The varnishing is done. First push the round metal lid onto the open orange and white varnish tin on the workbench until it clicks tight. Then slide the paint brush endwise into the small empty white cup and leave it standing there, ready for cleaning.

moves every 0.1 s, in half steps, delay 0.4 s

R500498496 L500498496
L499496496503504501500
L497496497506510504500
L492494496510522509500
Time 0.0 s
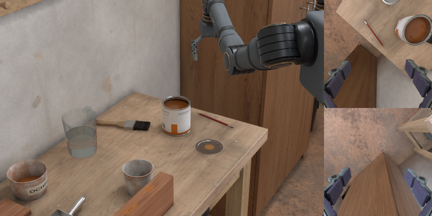C529 R649707728500600500402500479106e665676652 L543707705500600500402500479106e559676629

L490494495514534514500
L484498491516550520500
L480506482516564526500
L476522470514576531500
L477540455506582534500
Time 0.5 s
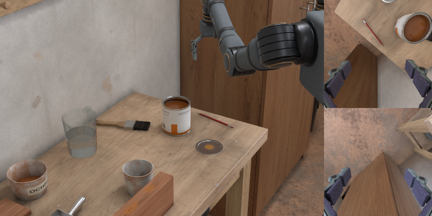C529 R649707728500600500402500479106e665676652 L542707705499600502401499483106e560677628

L478562440497582533500
L481580426489582534500
L484598412480580531500
R501498497 L488612400473578529500
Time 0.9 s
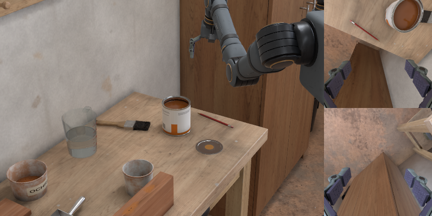C529 R649707728500600500402500479106e665676652 L540708703489599512401488512106e561685623

L493620389465574526500
L495622384461568521500
L500622379458564518500
L503620375458558513500
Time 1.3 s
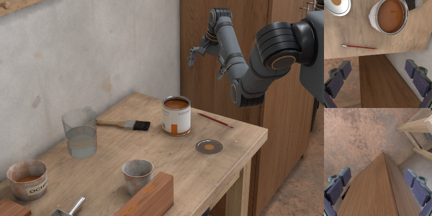C529 R649707728500600500402500479106e665676652 L536719694479596517419473552106e564697611

L504612379459552511500
L506598389462546508500
L504578409468536506500
L505556432475526503500
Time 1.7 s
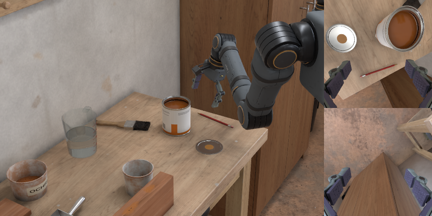C529 R649707728500600500402500479106e665676652 L535737678471595508448477582106e568707596

L505536456484516502500
L504518475
hold
hold
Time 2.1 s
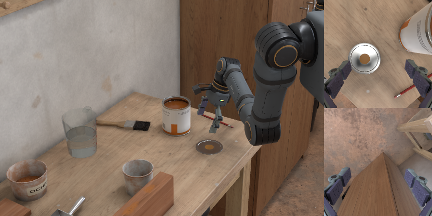C529 R649707728500600500402500479106e665676652 L536753660467594497472493596106e572712583

hold
hold
hold
hold
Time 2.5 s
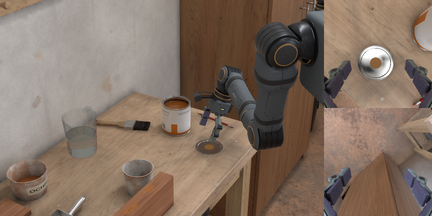C529 R649707728500600500402500479106e665676652 L536758655466594493479500598106e573712580

L501496497
hold
L500496496
hold
hold
L499498498
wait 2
L501504497
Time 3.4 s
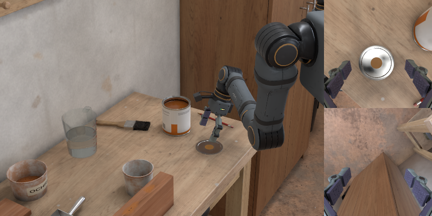C529 R649707728500600500402500479106e665676652 L537758655466594493479500598106e573712579

L502512495
L502526495
L504536492
L504546492
L504550492
L504548492
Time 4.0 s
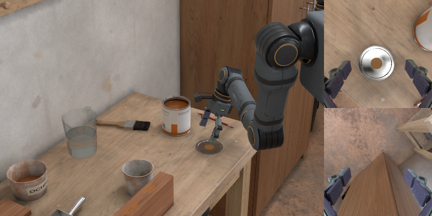C529 R649707728500600500402500479106e665676652 L537759655466594493479500598106e573712579

L502542495
L503532497
L501522497
L501512497
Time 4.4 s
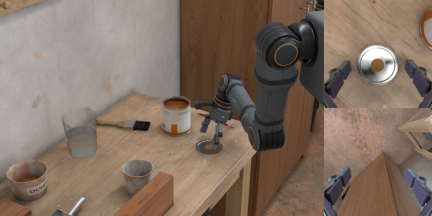C529 R649707728500600500402500479106e665676652 L537766654466594493479500598106e573713578

L501506497
L499502498
hold
hold
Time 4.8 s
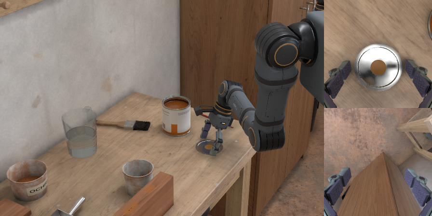C529 R649707728500600500402500479106e665676652 L537771654466594493479500598106e573713578

L499500498500500500490
L499500498500500500490
L499500498500500500490
hold
L499502498500500500490
hold
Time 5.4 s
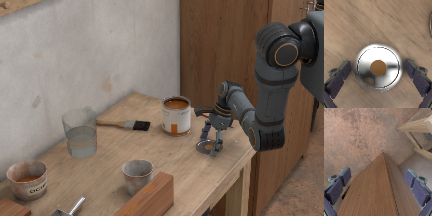C529 R649707728500600500402500479106e665676652 L537771654466594493479500598106e573713578

L499502498
L499498498
L499488498
L497470503500502500500
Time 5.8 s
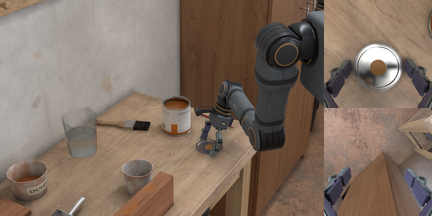C529 R649707728500600500402500479106e665676652 L537771654466594493479500598103e573713578

L493448509500506500500
L485428518499512498495
L480404531500520500500
L480412531500520500500
L486438520
hold
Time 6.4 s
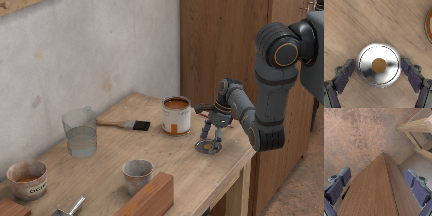C529 R649707728500600500402500479106e665676652 L537768654466594493480500598094e573713578

hold
hold
hold
L501498497500500500512
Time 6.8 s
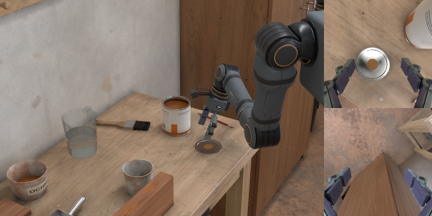C529 R649707728500600500402500479106e665676652 L534756659466594496489500599093e571712581

hold
hold
hold
hold
hold
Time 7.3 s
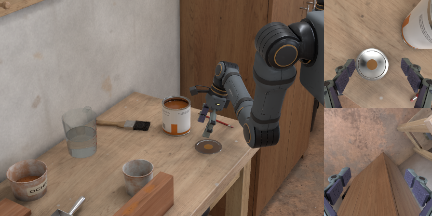C529 R649707728500600500402500479106e665676652 L534754659466594497490500599093e570712582

hold
L501502497
L502508495
L505520490
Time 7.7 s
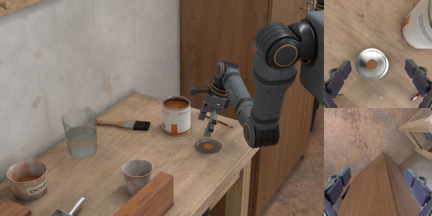C529 R649707728500600500402500479106e665676652 L534754659466594497490500599105e570712582

L507532485
L509544479
L513552478
L513554478
L510554481500498500500
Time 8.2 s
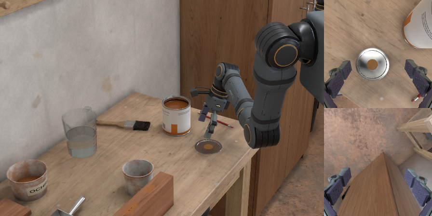C529 R649707728500600500402500479106e665676652 L534756658466594496490500599105e570712581

L508548486
L505540492
L502530495
L503520497
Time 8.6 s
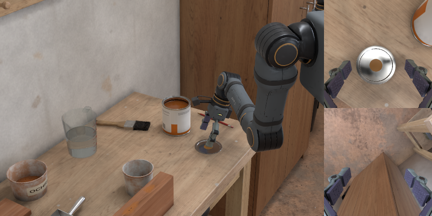C529 R649707728500600500402500479106e665676652 L536764656466594496490500599105e572713578

L501512497
L501506497
hold
hold
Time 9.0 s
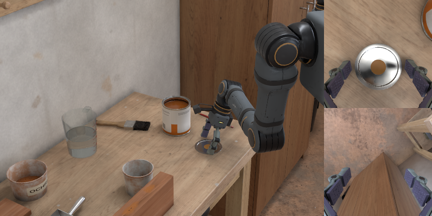C529 R649707728500600500402500479106e665676652 L536770654466594496489500599105e573713577

L501502497500500500488
hold
hold
hold
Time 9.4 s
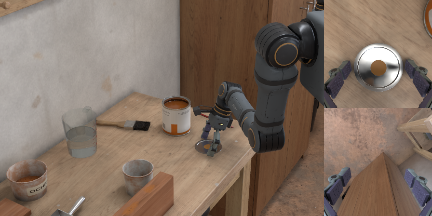C529 R649707728500600500402500479106e665676652 L536771654466594496489500599105e573713577

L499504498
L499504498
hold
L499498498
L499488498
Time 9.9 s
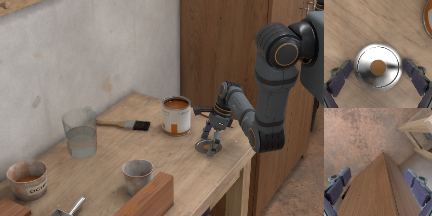C529 R649707728500600500402500479106e665676652 L537771654466594496489500599103e573713577

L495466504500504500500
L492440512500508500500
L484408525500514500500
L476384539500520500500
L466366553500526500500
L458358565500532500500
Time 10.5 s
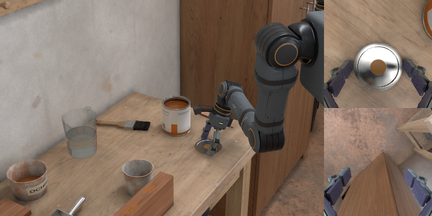C529 R649707728500600500402500479106e665676652 L536770654466594496489500599102e573713577

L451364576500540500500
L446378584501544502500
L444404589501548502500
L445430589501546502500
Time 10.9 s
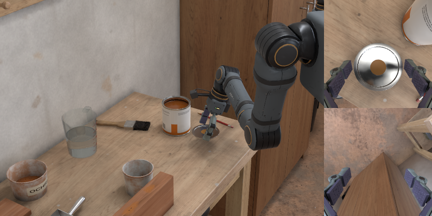C529 R649707728500600500402500479106e665676652 L533755660466594500499500600103e570712581

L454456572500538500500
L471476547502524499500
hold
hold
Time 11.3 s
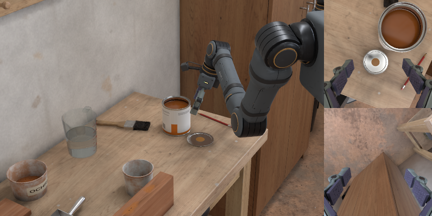C529 R649707728500600500402500479106e665676652 L526736672467594507520500598094e561708592

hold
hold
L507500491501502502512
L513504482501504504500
